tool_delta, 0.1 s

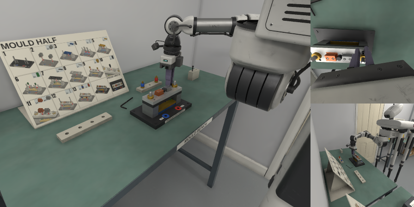R 71 319 726, 0 100 0, 46 1 89, 14. Base. Camera 418, 2 51 86, 100 -4 0

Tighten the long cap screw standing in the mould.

R499497500500500452500 B500500500
